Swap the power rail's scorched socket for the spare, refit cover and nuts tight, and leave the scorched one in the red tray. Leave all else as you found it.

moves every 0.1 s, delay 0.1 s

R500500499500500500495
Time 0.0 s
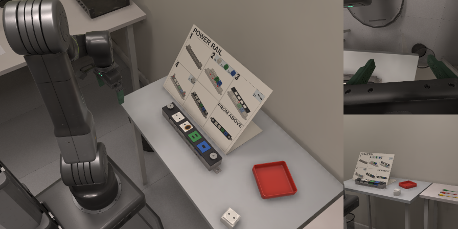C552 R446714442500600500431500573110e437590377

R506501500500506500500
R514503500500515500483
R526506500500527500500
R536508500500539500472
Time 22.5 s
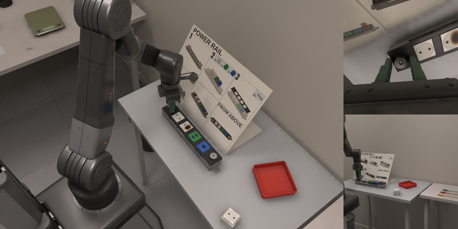C552 R501735444500600500517500401036e463601405

R500500500500552500500
R500500500500553500500
R500499499500553500500
R499499499500553500500
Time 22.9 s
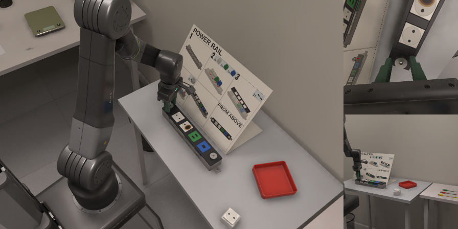C552 R501736444500600500442500419036e463601405

R499499499500553500500
R500500499500553500500
R500500499500553500500
R500499499501553500500
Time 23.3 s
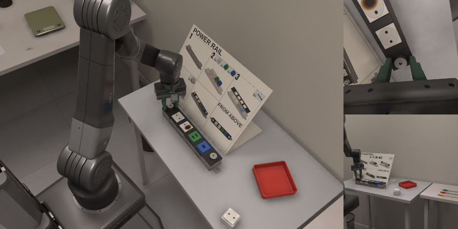C552 R501736444501600500401501484036e463601405

R499499499501553500500
R500499499500553501500
R500500500500552501500
R500500500500553500500
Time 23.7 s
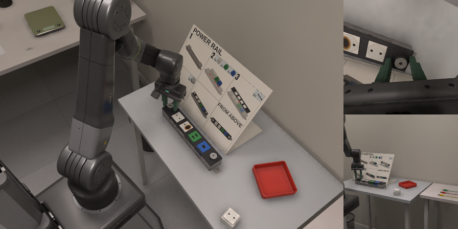C552 R501735444500600500419500559036e463601405

R499499499500553500500
R499499499500553500500
R500499499500553500500
R500500499500553500500
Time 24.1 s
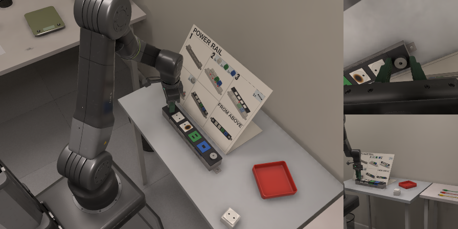C552 R501735444500600500486500599036e463601405

R500500499501551500500
R499500499501542500500
R499499499500530500464
R500499499500517500500
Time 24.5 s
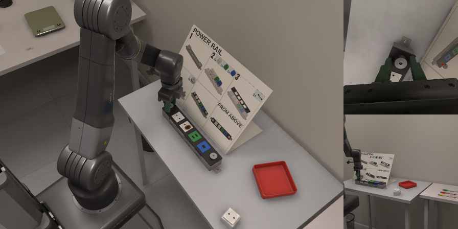C552 R501736444500600500551500586036e463601405

R500499500500507500500
R500499499500502500500
R499499499500499500500
R499499499500492500500
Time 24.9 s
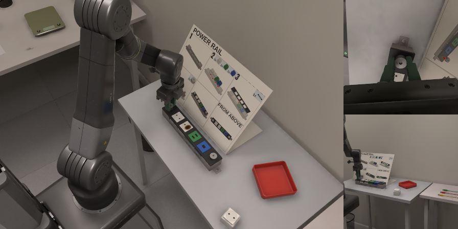C552 R501735444500600500560500580022e463601405

R499499499500483500500
R499499499500468500500
R499499499500454500500
R499499499500448500500
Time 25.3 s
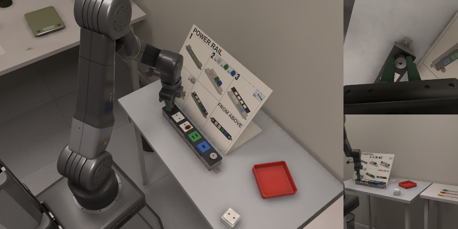C552 R501735444500600500528500596022e463601405

R499499499500447500500
R499499499500447500500
R499499499500447500500
R499499499500447500500
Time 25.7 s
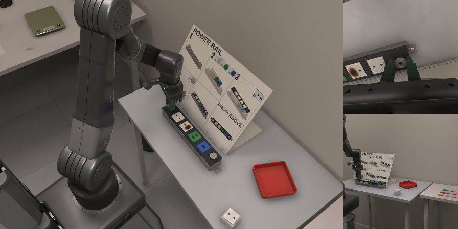C552 R501735444500600500452500588022e463601405

R499499499500447500500
R499499499500447500500
R500499499500447500500
R500499499500447500500
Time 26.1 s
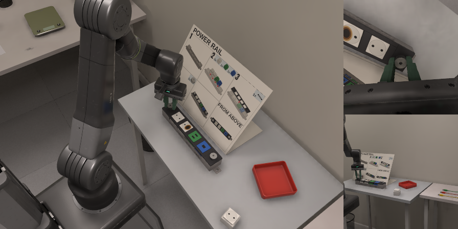C552 R501735444500600500404500527022e463601405

R500499499500447500500
R500499499500447500500
R500499499500447500500
R500499499500447500500
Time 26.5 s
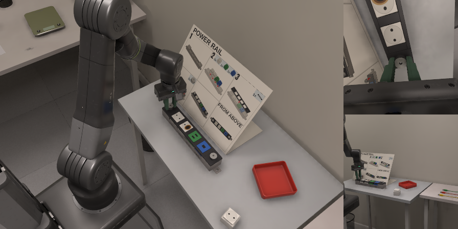C552 R501735444500600500413500450022e463601405

R500499499500447500500
R500499499500447500500
R500499499500447500500
R500499499500447500500
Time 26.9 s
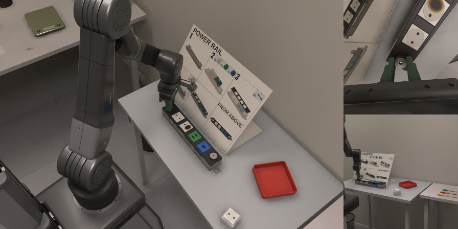C552 R501735444500600500474500403022e463601405

R500499499500447500500
R500499499500447500500
R500499499500449500500
R500499499500458500500
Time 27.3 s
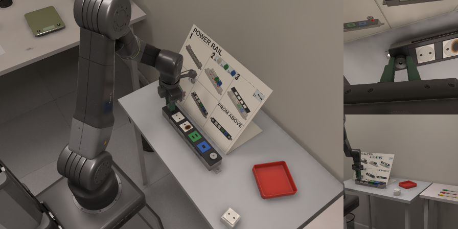C552 R501735444500600500550500414022e463601405

R500499499500470500514
R500499499500483500500
R500499499500493500500
R500499499500498500500
